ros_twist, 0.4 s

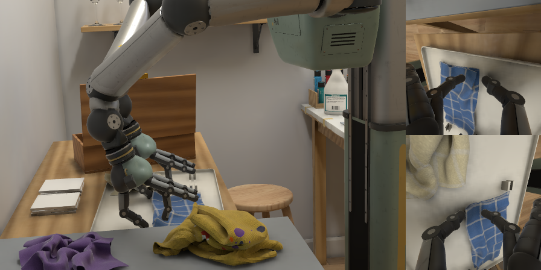R 455 -84 33, -36 7 -93, -92 16 37, 30, tips 0 -25 145, 23 103 129, 0 23 147, -23 102 130. L 496 139 33, -38 8 -92, 91 -16 -38, 31, tips 0 25 145, 23 -103 129, 0 -23 147, -23 -102 130. Base. Camera 666 1471 511, -21 -95 -22, -97 22 -5

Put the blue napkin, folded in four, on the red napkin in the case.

right_twist: {linear: {x: 0.004, y: 0.000, z: 0.023}, angular: {x: -0.02, y: -0.06, z: -0.01}}
right_gripper: {position: 0.030}
right_thumb: {thumb_x: 0.000, thumb_y: 0.000, thumb_z: 0.000}
right_index: {index_x: 0.000, index_y: 0.000, index_z: 0.000}
right_middle: {middle_x: 0.000, middle_y: 0.000, middle_z: 0.000}
right_ring: {ring_x: 0.000, ring_y: 0.000, ring_z: 0.000}
left_twist: {linear: {x: 0.005, y: 0.000, z: 0.023}, angular: {x: -0.01, y: -0.06, z: 0.00}}
left_gripper: {position: 0.031}
left_thumb: {thumb_x: 0.000, thumb_y: 0.000, thumb_z: 0.000}
left_index: {index_x: 0.000, index_y: 0.000, index_z: 0.000}
left_middle: {middle_x: 0.000, middle_y: 0.000, middle_z: 0.000}
left_ring: {ring_x: 0.000, ring_y: 0.000, ring_z: 0.000}
cmd_vel: {linear: {x: 0.000, y: 0.000}, angular: {z: 0.000}}
